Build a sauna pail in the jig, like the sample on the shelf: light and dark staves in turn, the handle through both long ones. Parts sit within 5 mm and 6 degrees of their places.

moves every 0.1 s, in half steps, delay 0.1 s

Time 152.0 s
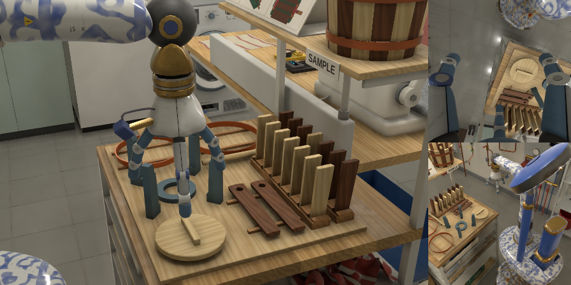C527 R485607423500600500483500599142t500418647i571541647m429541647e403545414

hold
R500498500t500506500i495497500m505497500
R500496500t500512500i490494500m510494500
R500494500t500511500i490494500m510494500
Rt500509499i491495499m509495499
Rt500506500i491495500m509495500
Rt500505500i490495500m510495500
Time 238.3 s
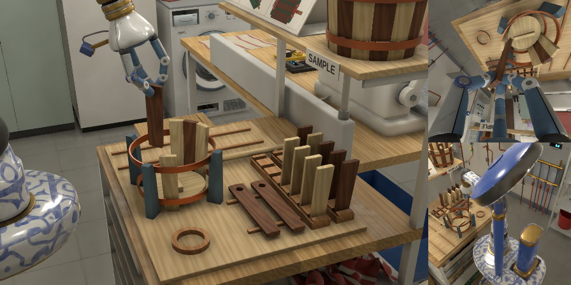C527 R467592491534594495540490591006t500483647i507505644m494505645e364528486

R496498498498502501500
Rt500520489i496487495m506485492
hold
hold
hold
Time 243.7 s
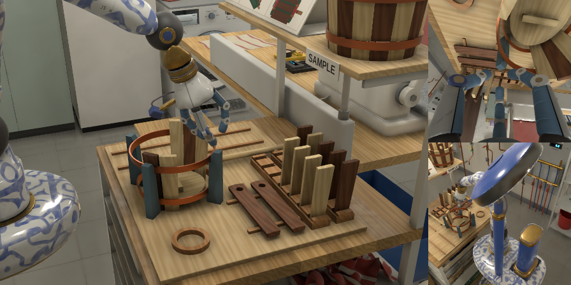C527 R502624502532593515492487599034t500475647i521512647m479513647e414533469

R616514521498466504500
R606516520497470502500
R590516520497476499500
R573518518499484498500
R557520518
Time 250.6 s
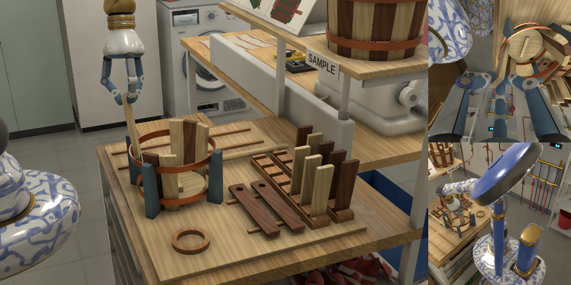C527 R450611515506595469600493496007t500484647i507506644m493506644e389526482

R503550501
R503538501
R502528499
R502522499500500504500
R502524499501500506500
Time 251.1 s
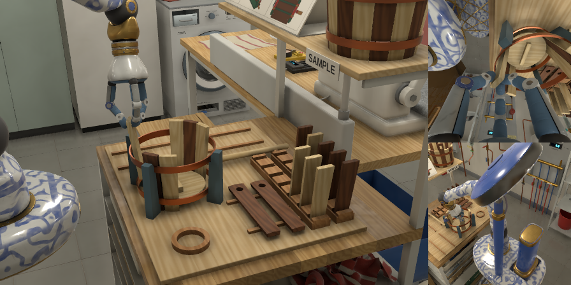C527 R450623515506595469600493496007t500484647i507506644m493506644e395527484

R503530501
R502534499
R502532499
R502526499501500497500
R500516500
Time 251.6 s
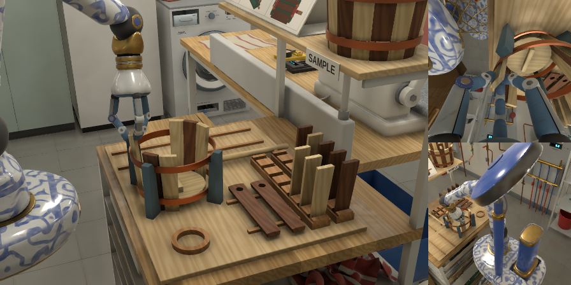C527 R451631515504595469600495496007t500484647i507506644m493506644e399528486

hold
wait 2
Rt500512494i497495498m502495498
Rt500499500i499500500m501500500
Ri501500500m499500500
Rt500499500i502500500m498500500
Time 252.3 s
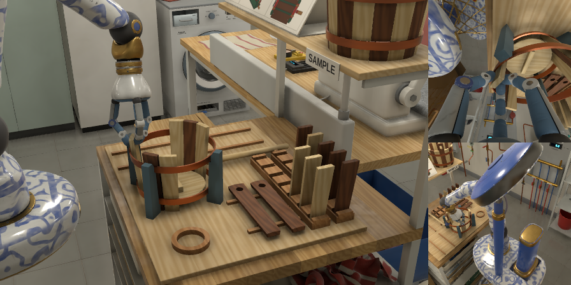C527 R451633515505595469600494496010t500481648i507507644m492507644e399528486

Rt500499500i503501500m498501500
Rt500498500i503501500m497501500
Rt500492499i511505501m489505501
Ri511505502m489505502
Rt500496499i510504502m491504502
Rm495502501
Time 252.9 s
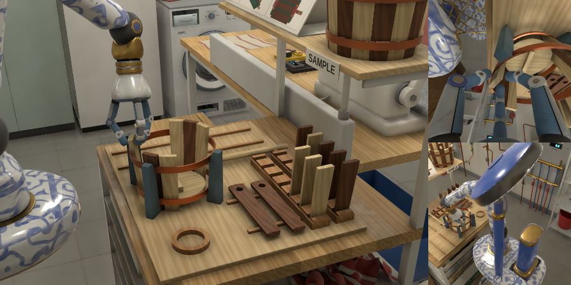C527 R451633515505595469600494496031t500474647i518512646m482512646e399528486

R498490501t500501500
R499476503t500501500m498500500
R502468503500496500500i501500500
R509468504500486500500
R530472504502470499500
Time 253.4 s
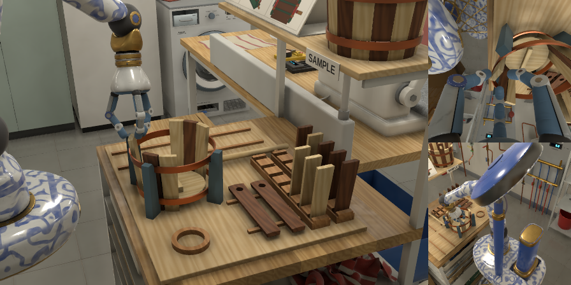C527 R452627516506595470600494501034t500475647i521512647m479512646e396528484

R555480503503452498500
R583486503505438497500
R606492504504426495500
R620498505505420493500
R626500506504420491500e553514488
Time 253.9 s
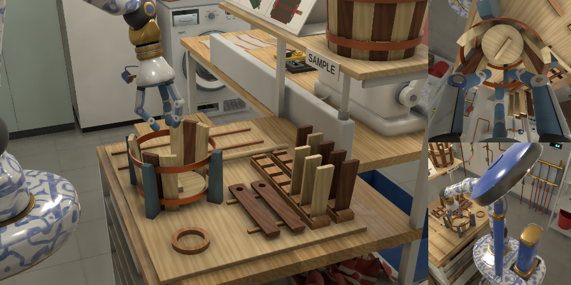C527 R476623517523596483581490558034t500475647i521512647m479512646e402529484

R626502506502422492500
R629506507501422490500
R628508510500424488500
R627508508499426487500
R628510510500426484500
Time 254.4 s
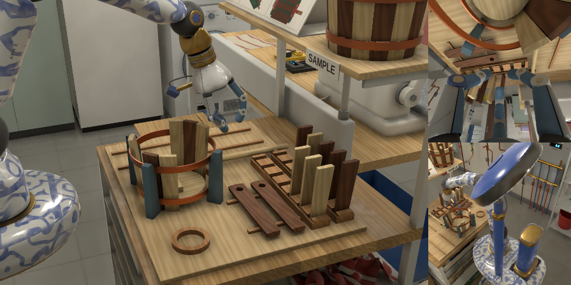C527 R511625520535594505521487597034t500475647i521512647m478512646e423537478

R623514510499428482500
R611514513499436482500
R592514512500448484500
R572516514500464488500
R559520515500482493500
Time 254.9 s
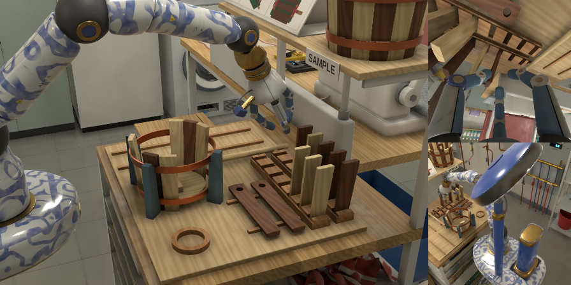C527 R539629524538589524467489594034t500475647i521512647m478512646e445555472

R546520515502494496500
R530516513
R519510510
R512506505499500498500
R506502503
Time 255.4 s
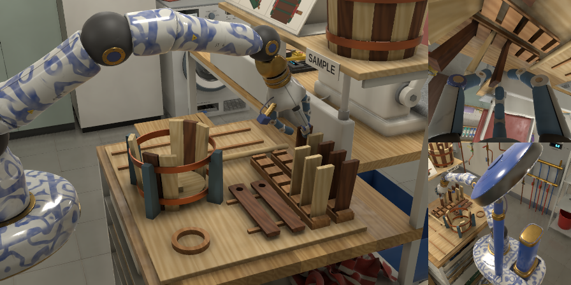C527 R548633527539589525464489593034t500475647i521512647m478512646e451563475

R504500502
hold
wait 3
Rt500505500i496498500m504498500
hold
Rt500506500i496498500m504498500
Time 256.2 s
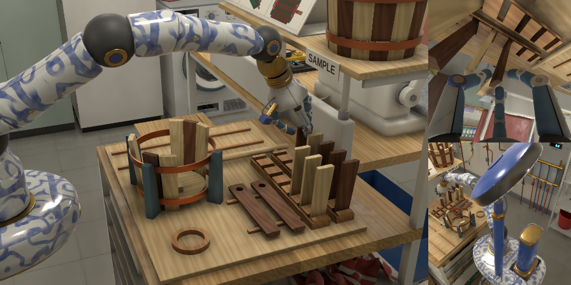C527 R548633527539588525464490593030t500477647i520511647m480511646e451564475

Rt500505500i496497500m504498500
Rt500505500i496498500m504498500
Rt500505500i496497500m504498500
Rt500501500i495497500m504497500
Ri500500499m504497500
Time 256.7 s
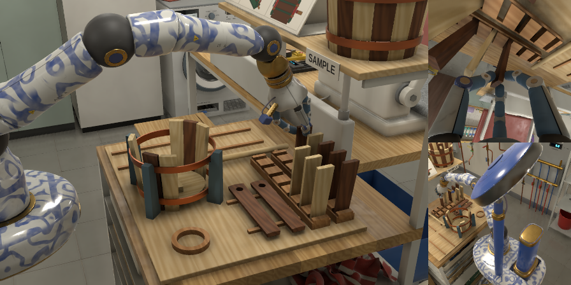C527 R548633527539588525464490593018t500484647i515509647m485509647e451564475

Ri501500499m505497499
Rm505496499
Rm503498499
Rt500508496i493495497m507495496
Rt500515493i485491492m513491491
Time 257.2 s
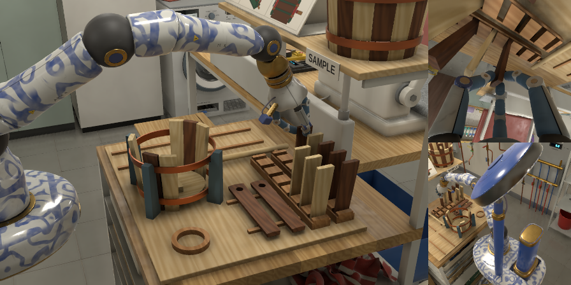C527 R548633527539588525464490593016t500482647i515509646m489508647e451564475

Rt500519490i481489488m518487487
R499492498502500499500i486490491m514487489
R496478498i491490493m511487491
R490466494502500496500t500517492m510486491
R481462490501502495500
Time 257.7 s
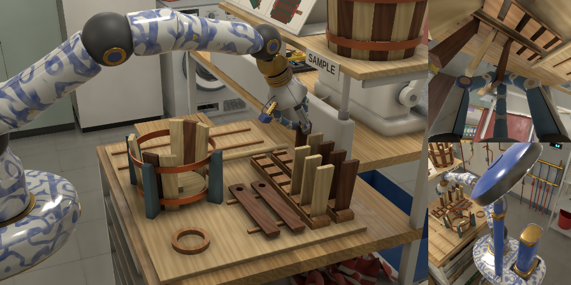C527 R548630527540588526464489592007t500485646i507507643m495507644e449561474

R468464488501514497500m509485491
R454464492498530501500t500517491i492490494
R434460497496548505500e436434532
R415450496494564506500i493489494m508484491e421430547
R401440497493576504500e413436557
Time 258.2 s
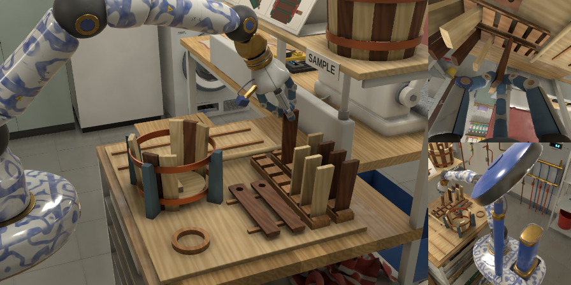C527 R535619524546588513491490599007t500484647i507506643m495507644e433544479

R393436499495580503500
R392436500494582501500t500518490i494489495m507484492
R391438498493582500500
R389444499495582499500
R384452499496584500500t500519490i495490495m506484492
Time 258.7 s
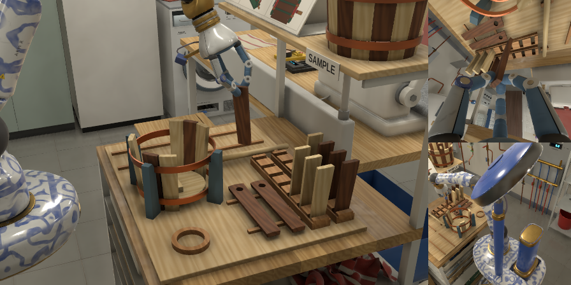C527 R505602522541587475562493578007t500483647i507505644m495506644e414534490

R384464502498586501500
R379474507500588500500
R379482510502588499500i496490495m505483492
R381486513503588501500
R394488512504580502500
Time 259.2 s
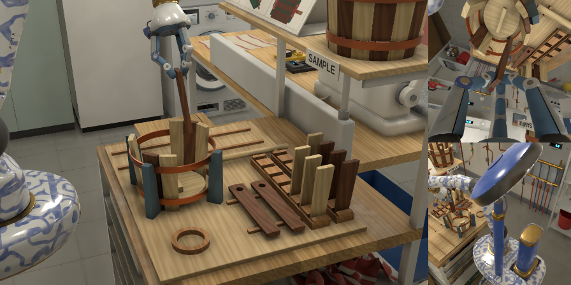C527 R472594523513588453599490509007t500483647i507505644m494506644e407532494

R412488511503566501500t500520489i497489495
R433492508501550502500
R459494505501532502500
R481498504501516502500i497489496m505484493
R489498501
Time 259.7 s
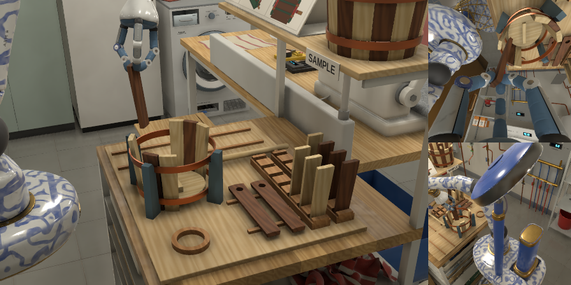C527 R453592525491589455592490462007t500483647i507505643m494506644e403531493

R496500500501502502500i498488496
R498500501501502502500
hold
hold
hold
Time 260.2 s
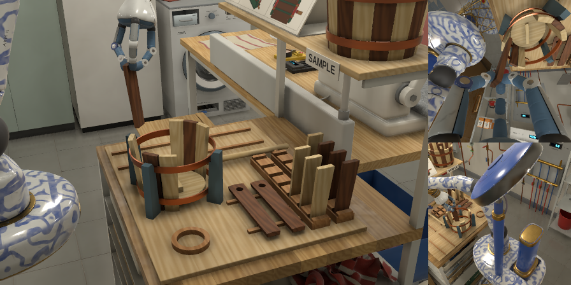C527 R452592525489589455591491460007t500483647i508505644m495505644e403531493

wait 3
R500504500502508499500
R500512500504514500500
R502526499t500521488i498488496m504485493
R503540498503502501500
R505554497
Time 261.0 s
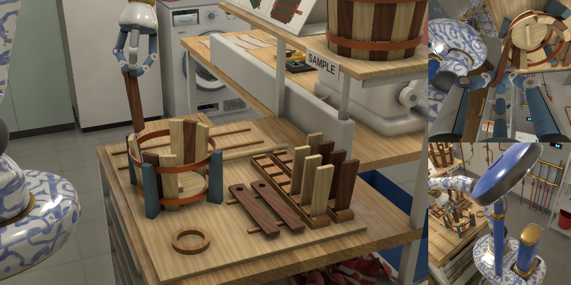C527 R452598525486590458588492454007t500483647i508505644m495506644e404531493

R507566496
R507570496500500500500
R505568497
R505560497
R505550497
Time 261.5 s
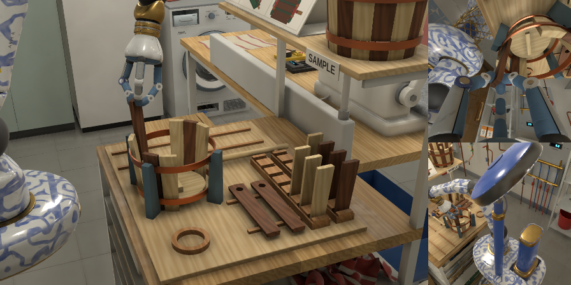C527 R453616524486590458589493454007t500483647i508505644m495506644e408533495

R503538498
R502528499
R501524497502500503500
R501524497504500507500
R502528496503500505500
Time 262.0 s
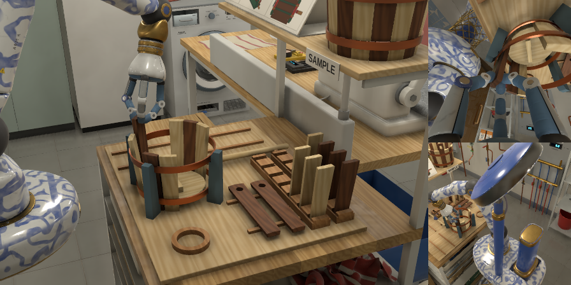C527 R454625524483590459589496454007t500483647i508505644m495506644e412534497

R503534498
R502534499
R502526499499500498500e513506499
R502514499
hold
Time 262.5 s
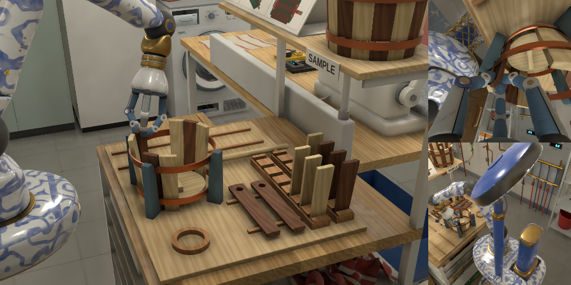C527 R455632523483590459589496454007t500483647i508505644m494506644e415536498

hold
Rt500516492i497494498m505492496
Rt500506498i500497499m501496499
Rt500499500i501500500m499500500
Rt500498500i501500500m499500500
Ri502501500m498500500
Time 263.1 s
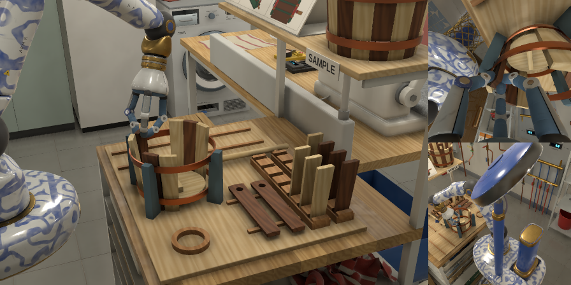C527 R455632523483590459589496454009t500481647i509506644m494507645e415536498

Rt500499499i503501500m497501500
Rt500495499i507503500m492504500
Rt500492499i510505501m486506501
Ri509505502m488505502
Rt500493501
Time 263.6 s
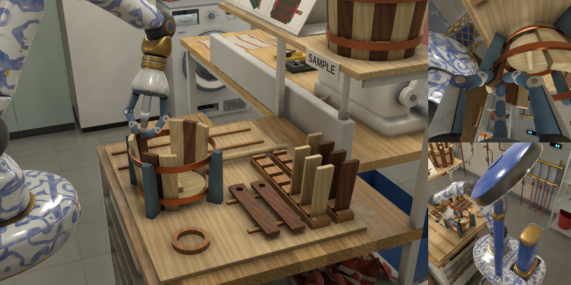C527 R455632523483590459589496454025t500477645i516510645m484511645e415536498

R498498501t500493502i504502502
R498486504i502501501
R500474504502500499500t500493502m499500500
R509470499503504498500t500497501
R522472494507508496500t500504500
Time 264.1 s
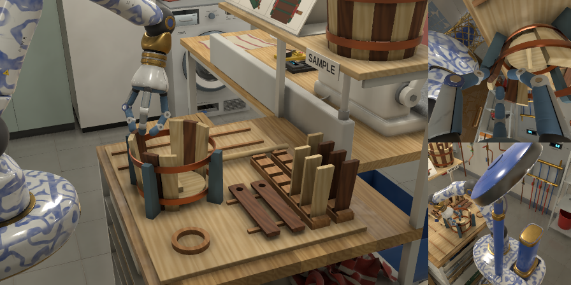C527 R455629524484590460588496454037t500470647i521512646m479513646e414535496

R547480482512514493500
R572486468516520488500
R593492458522524485500t500502500
R605498454525528483500
R609502449524528482500
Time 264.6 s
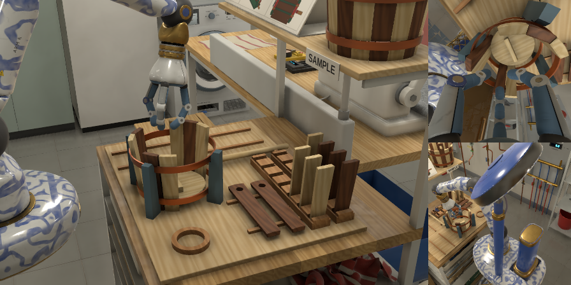C527 R473625517487596477578496438034t500475647i521512646m479513646e417536490

R611502448523526480500
R610502451523526480500
R611504453523528480500
R610506451522528478500
R610506451522526478500
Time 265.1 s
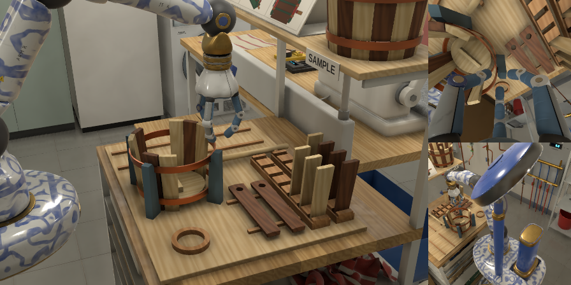C527 R504626504501600501559500419034t500475647i521512646m479513646e429541483

R610506455522526478500
R611510460522526478500
R596514470521522481500
R578516483516518484500
R564518500508510491500
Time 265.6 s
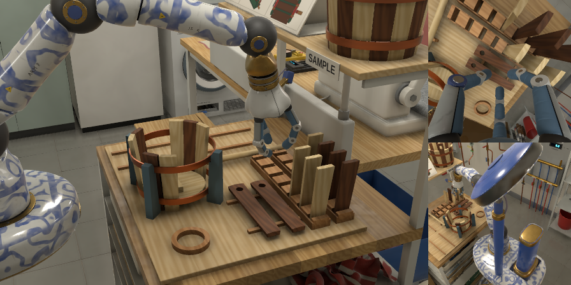C527 R533628494520596518539509409034t500475647i521512647m479513646e442552476

R553520511504504495500
R536518514
R522510510
R513506506
R509504504
